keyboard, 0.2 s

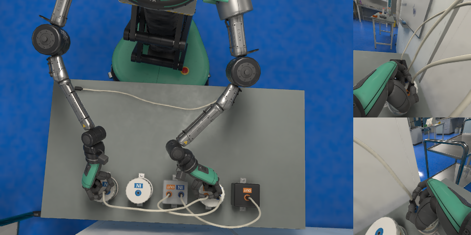R -217 1333 -59, 51 65 -56, -75 1 -67, 3, tips 17 34 106, 19 58 108, 7 45 62, -10 43 55, -22 42 50. L 127 1327 -76, 4 63 -78, -100 5 -1, 3, tips 18 -34 106, 18 -58 108, 6 -46 63, -10 -44 55, -22 -43 51. Base. Camera 1474, 2 99 15, 100 -2 0

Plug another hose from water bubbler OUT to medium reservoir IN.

R> a1 f2 i1 x3 L> f2 w1 i1 e1 x3
